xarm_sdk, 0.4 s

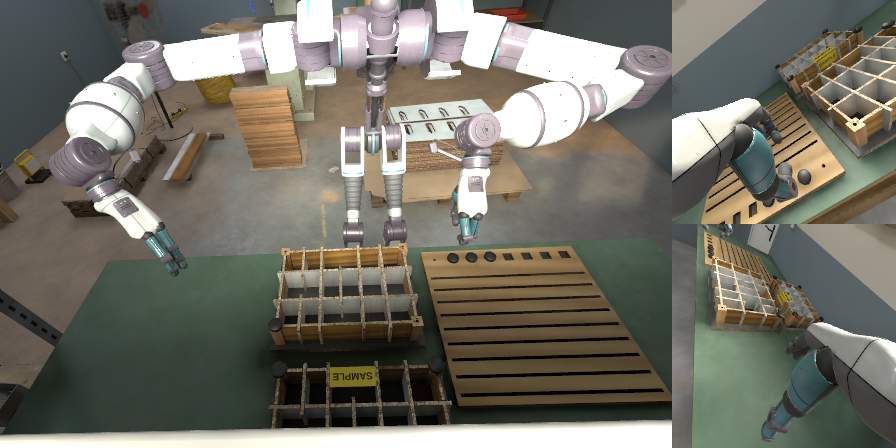R 623 -575 188, 0 0 -100, 66 75 0, 119, tips 21 -14 152, 30 130 154, 6 130 155. L 558 165 133, 5 -1 -100, -100 6 -5, 23, tips 24 -28 133, 25 -88 135, 8 -54 92. Base. Camera 1139 -123 772, -70 -4 -71, 1 100 -6
right.set_servo_cartesian([622.6, -575.0, 187.7, -179.9, 0.2, 138.6])
right.set_gripper_position(850)
right.move_thumb(21.3, -13.6, 151.9)
right.move_index(29.9, 129.6, 153.6)
right.move_middle(5.8, 130.3, 154.5)
left.set_servo_cartesian([557.9, 164.8, 133.4, -177.0, -0.6, -93.6])
left.set_gripper_position(166)
left.move_thumb(24.2, -27.5, 132.9)
left.move_index(24.9, -88.2, 135.0)
left.move_middle(8.3, -54.1, 92.5)
base.move(0.0, 0.0, 0.0)

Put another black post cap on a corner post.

right.set_servo_cartesian([623.5, -575.6, 186.6, -179.8, 0.2, 138.6])
right.move_thumb(21.2, -13.5, 151.9)
right.move_index(30.0, 129.5, 153.6)
right.move_middle(5.7, 130.2, 154.5)
left.set_servo_cartesian([553.2, 175.6, 66.3, -177.1, -0.1, -90.8])
left.move_index(24.7, -88.1, 135.0)
left.move_middle(8.1, -54.3, 92.2)
base.move(-0.1, 0.1, 0.0)
